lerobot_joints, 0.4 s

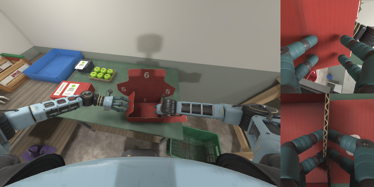R joints 54 47 -94 117 -148 72 -6, 410 -145 20, 36 -2 -93, -4 -100 0, 0, tips 19 -8 128, 19 5 127, -19 8 126, -19 -5 125. L joints 52 62 -87 102 -27 43 -109, 392 86 125, -3 -94 -34, -4 -33 94, 34, tips 19 28 131, 19 -23 130, -19 -24 130, -19 27 131. Torso joints 769. Base. Head 0 55. Camera 123 2 639, 57 0 -82, 0 -100 0
{"right_j1.pos": 54.2, "right_j2.pos": 47.5, "right_j3.pos": -93.6, "right_j4.pos": 117.5, "right_j5.pos": -147.6, "right_j6.pos": 72.5, "right_j7.pos": -6.5, "right_grip.pos": 0, "right_thumb_x.pos": 19.0, "right_thumb_y.pos": -8.0, "right_thumb_z.pos": 127.5, "right_index_x.pos": 18.6, "right_index_y.pos": 5.0, "right_index_z.pos": 126.6, "right_middle_x.pos": -18.6, "right_middle_y.pos": 7.5, "right_middle_z.pos": 126.3, "right_ring_x.pos": -18.6, "right_ring_y.pos": -4.9, "right_ring_z.pos": 125.4, "left_j1.pos": 51.7, "left_j2.pos": 62.0, "left_j3.pos": -87.2, "left_j4.pos": 101.7, "left_j5.pos": -27.1, "left_j6.pos": 43.0, "left_j7.pos": -109.0, "left_grip.pos": 31, "left_thumb_x.pos": 18.6, "left_thumb_y.pos": 27.5, "left_thumb_z.pos": 131.3, "left_index_x.pos": 18.6, "left_index_y.pos": -22.9, "left_index_z.pos": 130.3, "left_middle_x.pos": -18.6, "left_middle_y.pos": -23.6, "left_middle_z.pos": 130.2, "left_ring_x.pos": -18.6, "left_ring_y.pos": 27.2, "left_ring_z.pos": 131.1, "t1.pos": 769.4, "forward.pos": 0.0, "left.pos": 0.0, "turn_left.pos": 0.0, "pan.pos": -0.1, "tilt.pos": 54.9}

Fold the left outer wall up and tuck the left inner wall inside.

{"right_j1.pos": 53.3, "right_j2.pos": 47.2, "right_j3.pos": -94.3, "right_j4.pos": 116.6, "right_j5.pos": -150.1, "right_j6.pos": 71.2, "right_j7.pos": -5.6, "right_grip.pos": 0, "right_thumb_x.pos": 18.6, "right_thumb_y.pos": 7.3, "right_thumb_z.pos": 118.7, "right_index_x.pos": 18.6, "right_index_y.pos": -19.3, "right_index_z.pos": 109.3, "right_middle_x.pos": -18.6, "right_middle_y.pos": -19.0, "right_middle_z.pos": 109.9, "right_ring_x.pos": -18.6, "right_ring_y.pos": 18.9, "right_ring_z.pos": 109.8, "left_j1.pos": 76.1, "left_j2.pos": 60.5, "left_j3.pos": -112.5, "left_j4.pos": 116.0, "left_j5.pos": -76.3, "left_j6.pos": 21.0, "left_j7.pos": -64.4, "left_grip.pos": 37, "left_thumb_x.pos": 18.6, "left_thumb_y.pos": 27.7, "left_thumb_z.pos": 131.3, "left_index_x.pos": 18.6, "left_index_y.pos": -30.9, "left_index_z.pos": 131.6, "left_middle_x.pos": -18.6, "left_middle_y.pos": -27.6, "left_middle_z.pos": 130.8, "left_ring_x.pos": -18.6, "left_ring_y.pos": 27.2, "left_ring_z.pos": 131.1, "t1.pos": 769.2, "forward.pos": 0.0, "left.pos": 0.0, "turn_left.pos": 0.0, "pan.pos": -0.2, "tilt.pos": 54.9}
